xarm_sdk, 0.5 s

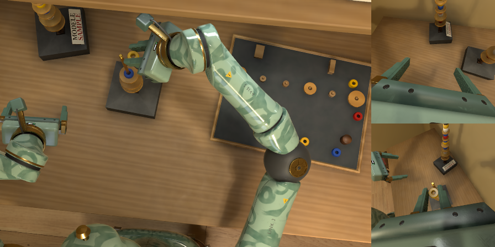R 621 21 327, 14 69 -71, 98 -21 0, 24. L 504 248 218, 64 24 -73, 8 -97 -24, 110. Base. Camera 323 -120 1154, 19 2 -98, 10 -100 0
right.set_servo_cartesian([621.3, 21.5, 327.1, 180.0, -44.8, 78.2])
right.set_gripper_position(182)
left.set_servo_cartesian([503.5, 248.3, 217.7, -161.6, -39.6, -7.2])
left.set_gripper_position(850)
base.move(0.0, 0.0, 0.0)

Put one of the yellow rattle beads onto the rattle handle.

right.set_servo_cartesian([627.1, 52.1, 322.3, 179.7, -44.8, 78.2])
right.set_gripper_position(136)
left.set_servo_cartesian([503.6, 248.4, 217.7, -161.6, -39.6, -7.2])
